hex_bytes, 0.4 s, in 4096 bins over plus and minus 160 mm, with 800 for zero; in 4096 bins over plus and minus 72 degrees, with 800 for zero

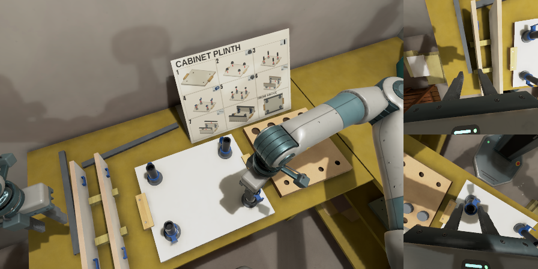R 149 707 257, 0 100 0, -72 0 -69, 44. L -393 649 151, 0 100 0, 93 0 38, 44. Base. Camera 817, -1 84 54, 100 1 0

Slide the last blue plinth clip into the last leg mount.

80480277E800800800A71800800800800800800A78800800800
